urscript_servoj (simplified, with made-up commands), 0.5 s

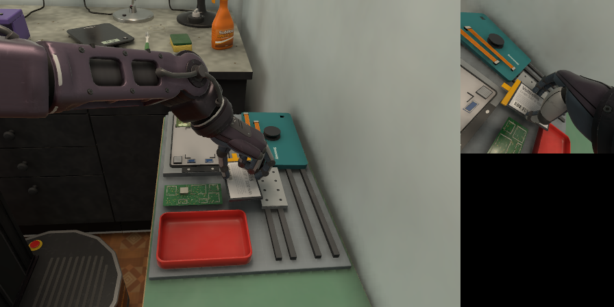R joints 102 48 -117 92 65 -47 59, 598 -219 941, 0 0 -100, 100 0 0, 40, tips 10 12 105, 20 64 105, 6 67 106, -9 36 48, -19 35 43. Torso joints 652. Base. Camera 520 -646 1317, 10 78 -61, 99 -9 5
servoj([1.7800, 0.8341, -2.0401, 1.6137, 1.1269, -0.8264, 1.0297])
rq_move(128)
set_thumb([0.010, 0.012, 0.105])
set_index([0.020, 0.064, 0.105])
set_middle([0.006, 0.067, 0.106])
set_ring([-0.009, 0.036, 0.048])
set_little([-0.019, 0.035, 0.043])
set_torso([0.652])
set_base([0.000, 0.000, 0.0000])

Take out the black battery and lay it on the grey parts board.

servoj([1.6875, 0.8356, -1.9756, 1.1623, 1.5000, -0.6980, 0.4391])
rq_move(175)
set_thumb([0.015, 0.046, 0.094])
set_index([0.018, 0.048, 0.101])
set_middle([0.005, 0.048, 0.099])
set_little([-0.018, 0.036, 0.043])
set_torso([0.653])
set_base([0.000, 0.000, -0.0002])
